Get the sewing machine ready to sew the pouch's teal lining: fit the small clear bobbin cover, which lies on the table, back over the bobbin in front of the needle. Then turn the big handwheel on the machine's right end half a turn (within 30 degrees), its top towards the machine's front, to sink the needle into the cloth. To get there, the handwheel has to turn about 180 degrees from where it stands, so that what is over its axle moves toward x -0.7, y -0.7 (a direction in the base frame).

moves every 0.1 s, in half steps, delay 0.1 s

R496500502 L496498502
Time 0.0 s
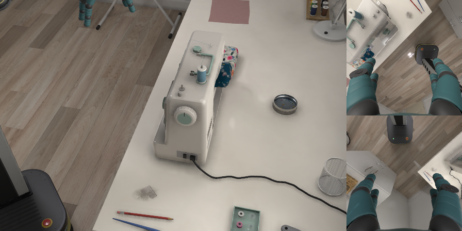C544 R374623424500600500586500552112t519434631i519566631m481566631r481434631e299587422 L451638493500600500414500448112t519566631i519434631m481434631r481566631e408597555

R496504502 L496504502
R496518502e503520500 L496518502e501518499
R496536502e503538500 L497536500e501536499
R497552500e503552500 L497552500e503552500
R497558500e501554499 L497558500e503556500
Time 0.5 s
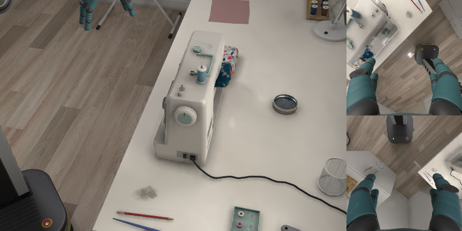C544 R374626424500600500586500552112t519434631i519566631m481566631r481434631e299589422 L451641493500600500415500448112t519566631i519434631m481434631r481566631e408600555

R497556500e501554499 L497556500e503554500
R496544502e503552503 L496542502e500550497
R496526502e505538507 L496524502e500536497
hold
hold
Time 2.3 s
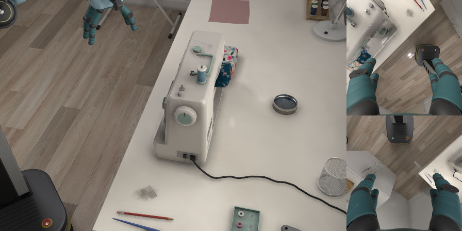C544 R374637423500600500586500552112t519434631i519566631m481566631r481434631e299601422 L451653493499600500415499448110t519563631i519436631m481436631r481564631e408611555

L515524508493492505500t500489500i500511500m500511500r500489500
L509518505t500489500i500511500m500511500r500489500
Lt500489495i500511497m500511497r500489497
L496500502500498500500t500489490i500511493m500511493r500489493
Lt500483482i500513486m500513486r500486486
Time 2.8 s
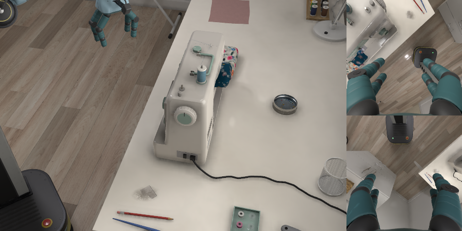C544 R374637424500600500586500552112t519434631i519566631m481566631r481434631e299601422 L454657494497600496417495444073t519543629i519455630m481455630r481545630e409614557

L496498502t500486485i500516483m500516483r500484483
Lt500489489i500513486m500513486r500487486
Lt500493494i500510490m500510490r500491490
L496498502t500498497i500506494m500506494r500494494
Lt500498498i500502497m500502497r500498497
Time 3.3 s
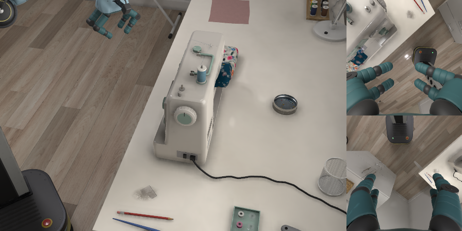C544 R374637424500600500586500552112t519434631i519566631m481566631r481434631e299601422 L454657494497600496418495444035t519525610i519474612m481474612r481527612e409614557

Li500502498m500502498r500498498
Lt500496498i500505498m500505498r500495498
L496498502t500499500i500501500m500501500r500499500
hold
Li500499500m500499500
L499500501499500501500r500501500
L504510504496496502500
L514530505492492506500e515528508
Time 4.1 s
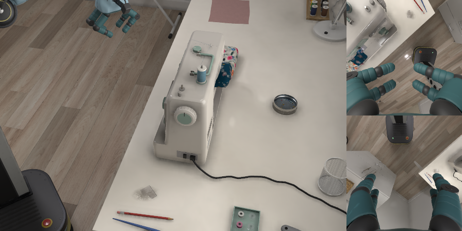C544 R374637424500600500586500552112t519434631i519566631m481566631r481434631e299601422 L454657495497600496418495444030t519523609i519477609m481477609r481523609e409614557

L527560506488484510500e526550510
L536592503485480516500e537574510
L539624490484478521500e547596505
L532652467484478523500e555610490
L520672440487482523500e561622472
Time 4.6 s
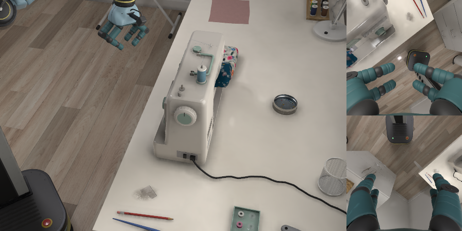C544 R374637424500600500586500552112t519434631i519566631m481566631r481434631e299601422 L460671495488598486426482436030t519523609i519477609m481477609r481524609e415626559

L500684408494488522500e563620449
L480682379499498516500e563608419
L461670359507506507500e560594395
L452650351511514497500e551578379
L448624352515520487500e542544368
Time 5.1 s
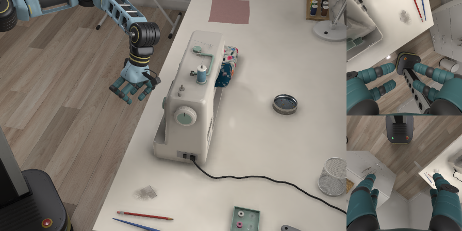C544 R374637424500600500586500552112t519434631i519566631m481566631r481434631e299600422 L460710475474595481434468432030t519523609i519477609m481477609r481524609e428650546

L455592365516524477500e529520370
L470562384514524467500e521494376
L484538404511522464500e510484393
L496522424510520466500e503478411
L502508445507516471500e499480429
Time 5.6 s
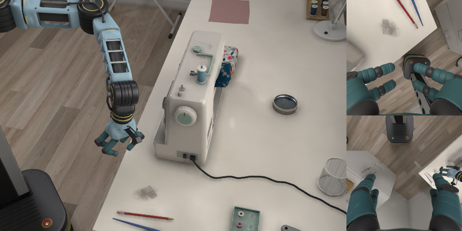C544 R374637423500600500586500552112t519434631i519566631m481566631r481434631e299601422 L453730449483598495422484440030t519523609i519477609m481477609r481524609e434655519

L504502466503510479500e498484458
L502498483501504487500
hold
hold
hold
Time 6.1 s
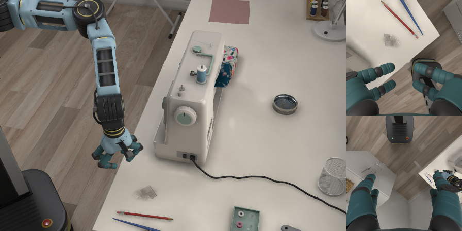C544 R374637423500600500586500552112t519434631i519566631m481566631r481434631e299600422 L454732440499600500415499447030t519523609i519477609m481477609r481524609e434652510

hold
hold
L506510503
L514526505
L529552510
L540572515
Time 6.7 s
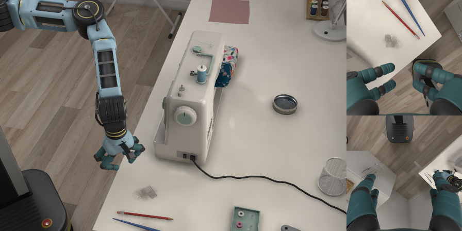C544 R374637424500600500586500552112t519434631i519566631m481566631r481434631e299600422 L455734440500600500415500447030t519523609i519477609m481477609r481524609e434653510

L552584517
L553586519
L543572515
L530552511
L516528506
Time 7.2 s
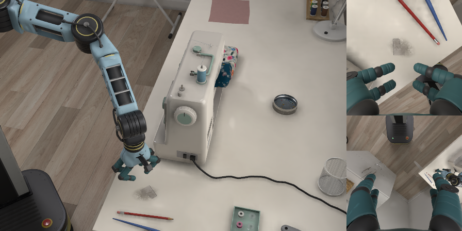C544 R374637423500600500586500552112t519434631i519566631m481566631r481434631e299600422 L465751443499600500415499447030t519523609i519477609m481477609r481524609e432661503

hold
hold
hold
L501518501
L506538500
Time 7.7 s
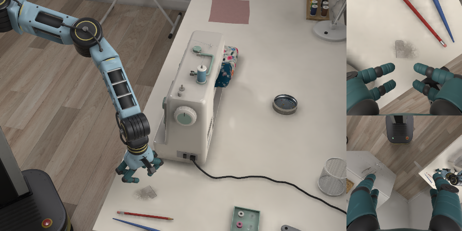C544 R374637424500600500586500552112t519434631i519566631m481566631r481434631e299600422 L468754444500600500415500447030t519523609i519477609m481477609r481524609e432663502

L508560500
L510568498
L506558500
L500542503
hold
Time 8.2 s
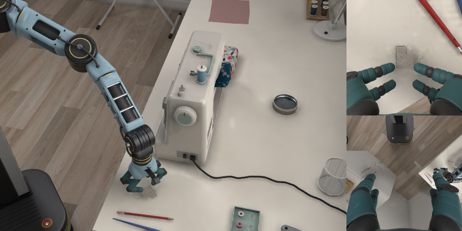C544 R374637423500600500586500552112t519434631i519566631m481566631r481434631e299600422 L470767444499600500415499447030t519523609i519477609m481477609r481524609e427672494

L496508504
hold
hold
hold
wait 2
L496494502
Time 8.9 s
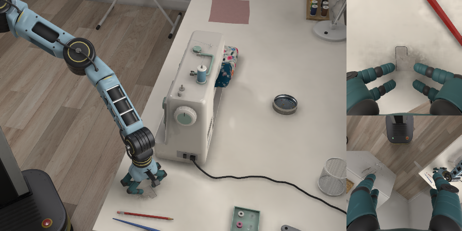C544 R374637423500600500586500552112t519434631i519566631m481566631r481434631e299600422 L470769444500600500415500447030t519523609i519477609m481477609r481524609e426674493

hold
hold
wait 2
L494500503
L492502503500502500500
L492506503
